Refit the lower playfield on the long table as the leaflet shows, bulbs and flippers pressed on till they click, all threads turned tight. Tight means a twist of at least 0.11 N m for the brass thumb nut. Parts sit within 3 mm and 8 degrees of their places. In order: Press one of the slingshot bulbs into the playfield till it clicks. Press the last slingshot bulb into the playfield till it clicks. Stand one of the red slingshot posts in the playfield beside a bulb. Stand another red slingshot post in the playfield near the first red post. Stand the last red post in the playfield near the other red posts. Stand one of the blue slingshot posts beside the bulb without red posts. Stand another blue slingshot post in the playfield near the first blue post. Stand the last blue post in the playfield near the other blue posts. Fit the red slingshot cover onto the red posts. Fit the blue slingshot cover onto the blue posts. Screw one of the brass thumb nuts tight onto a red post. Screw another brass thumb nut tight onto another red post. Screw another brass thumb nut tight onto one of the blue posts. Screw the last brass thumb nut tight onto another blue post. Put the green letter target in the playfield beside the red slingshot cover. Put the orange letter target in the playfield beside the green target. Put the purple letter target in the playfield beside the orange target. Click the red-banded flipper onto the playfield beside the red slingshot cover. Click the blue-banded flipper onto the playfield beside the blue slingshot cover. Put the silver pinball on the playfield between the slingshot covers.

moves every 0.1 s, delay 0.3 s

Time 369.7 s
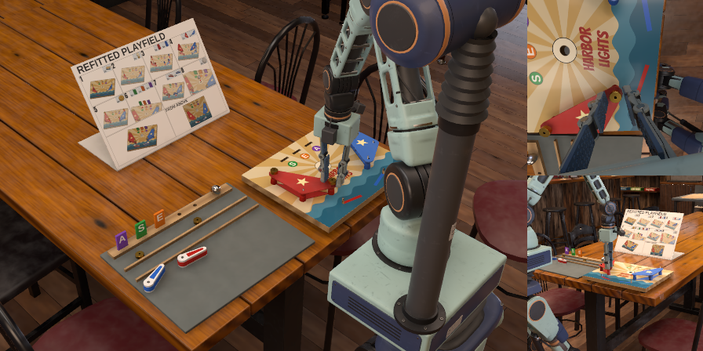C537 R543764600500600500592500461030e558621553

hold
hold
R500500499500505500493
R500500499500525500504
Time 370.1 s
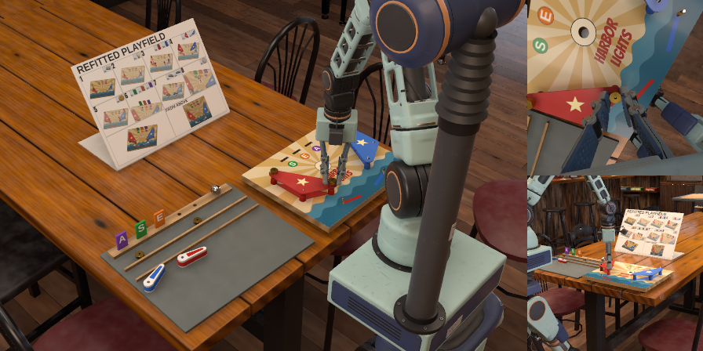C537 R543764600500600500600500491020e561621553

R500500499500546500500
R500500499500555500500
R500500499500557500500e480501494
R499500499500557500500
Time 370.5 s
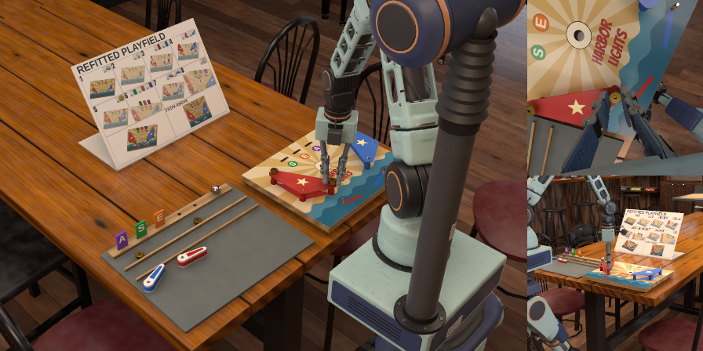C537 R544764600500600500597500474020e560621553

R499500500500557500500
R499500500500557500500
R499500500500556500500
R499500500500556500500e479504494
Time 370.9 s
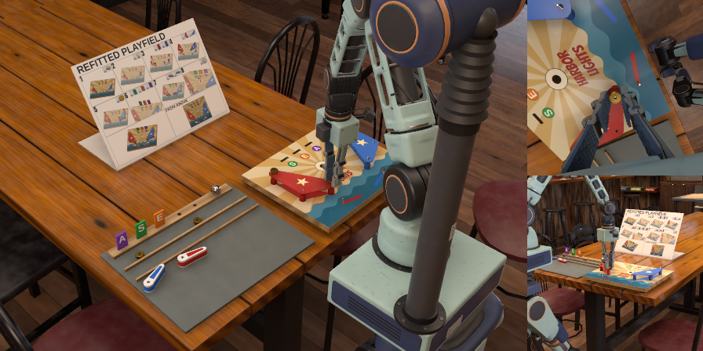C537 R544764600500600500544500410020e552621551

R499500501500557500500
R499500501500557500500
R499499501500556500500
R499499501500556500500
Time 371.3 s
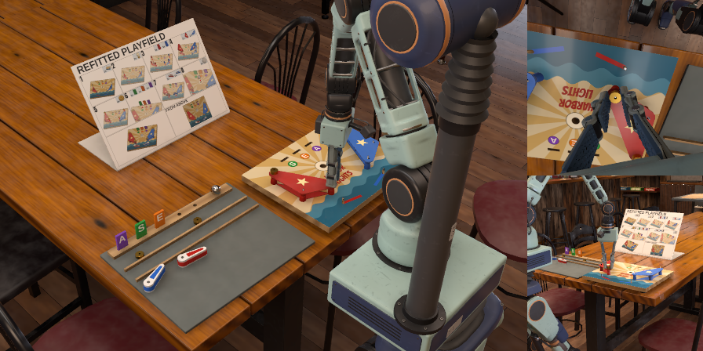C537 R544764599499600500459500409020e544622548

R500499501500557500500e478508494
R500499502500557500500
R500499502500557499500
R500499501500557499500
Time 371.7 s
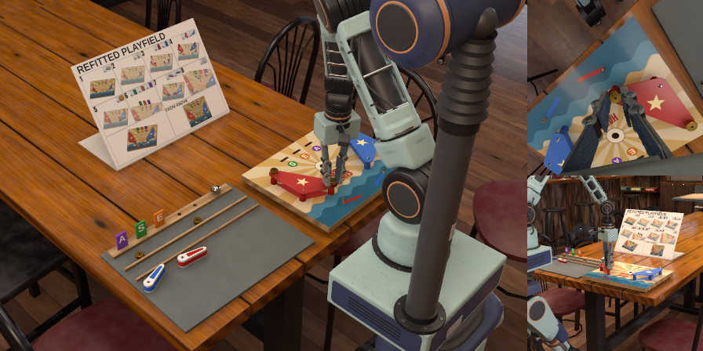C537 R544764599499600500404499472020e536625546

R501499501501557499500
R501499501501558499500e477513493
R501499501500558499500
R501499501500557499500
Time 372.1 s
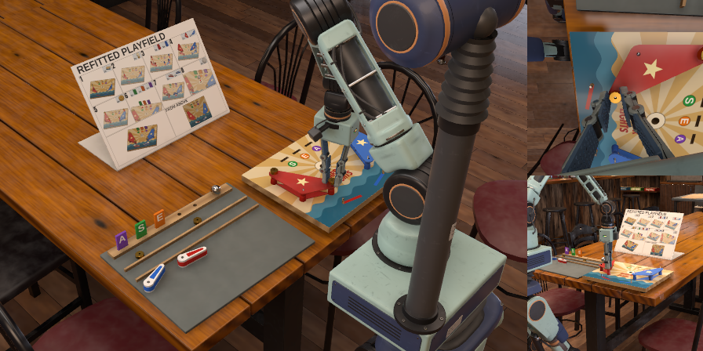C537 R543764599499600499417500555020e526629543

R502499500500558499500e479516493
R502499500500557499500
R502499500500552499500
R502499500500532499500
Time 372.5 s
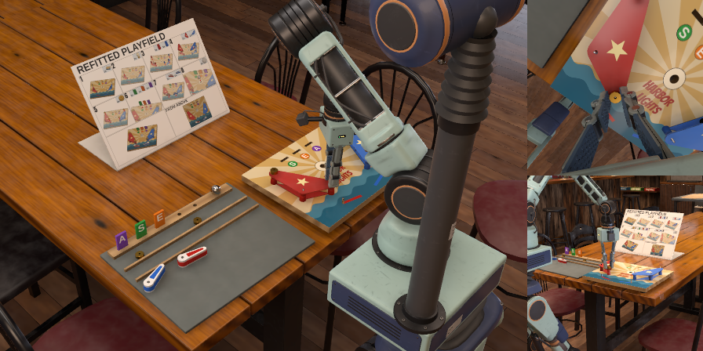C537 R543764600499600500490500599020e517635540

R501499499500511499500
hold
hold
R501499499500500500510
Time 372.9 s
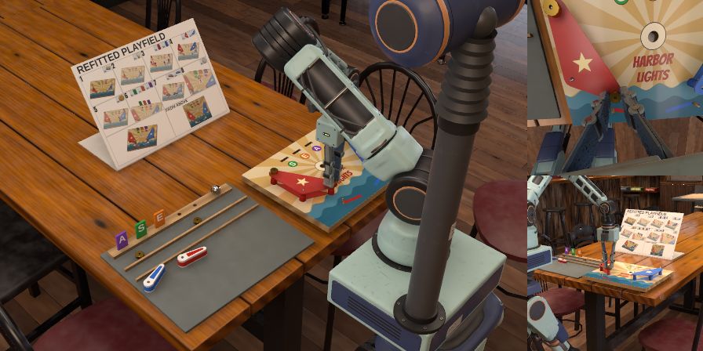C537 R543764600499600500557501582020e511640539

hold
hold
hold
R500500500500496500500
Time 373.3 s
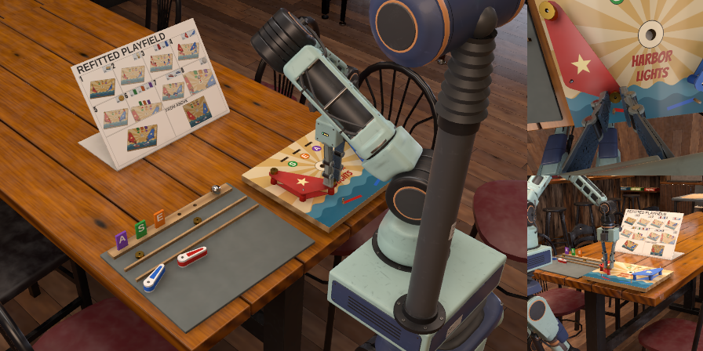C537 R543764600499600500559500581021e511640538

R500501500500476500500e505496502
R500501500500455500500
R500500500500446500500
R501500500500444500500
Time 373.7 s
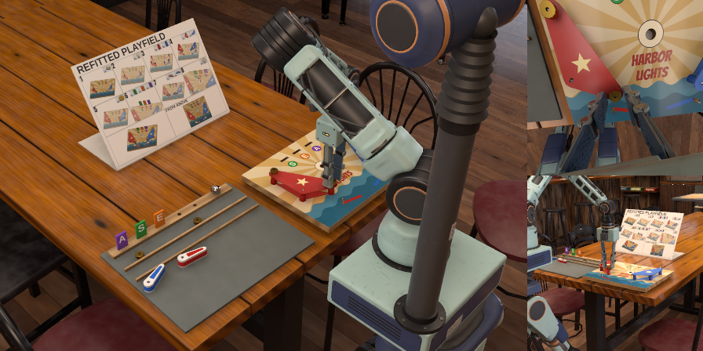C537 R543764600499600500557500582030e511640538

R500500500500444500500e517488505
R500500500500444500500
R500500500500444500500
R501500500500444500500
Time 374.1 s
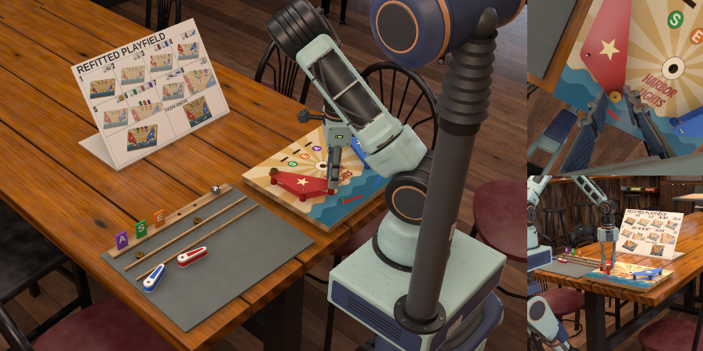C537 R544764600499600500484500599030e518634541

R500500500500444500500
R500499500500443500500e518491506
R500499500500444500500
R500500500500445500500
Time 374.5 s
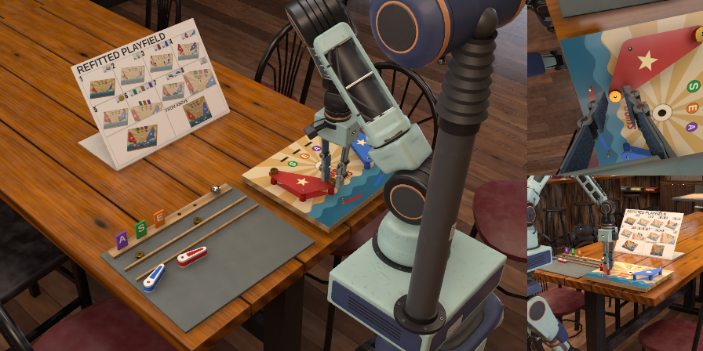C537 R544764600500600500415500553030e526629543

R500500500500444500500
R500500500499444500500
R500500500500444500500
R500500500500443501500e518496505
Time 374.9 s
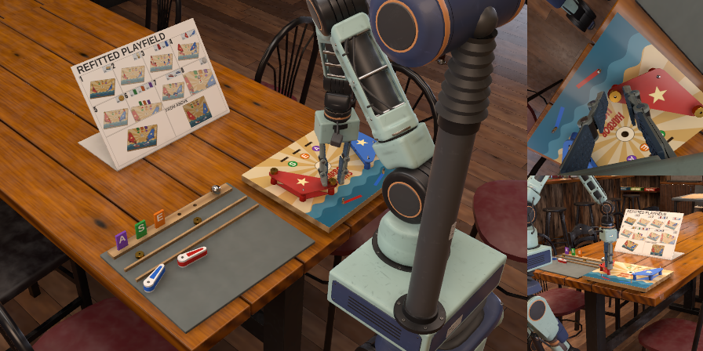C537 R544764600500600500404500471030e535625546

R500500500500444500500
R499500500500444500500
R500500500500445500500
R501500501500445500500
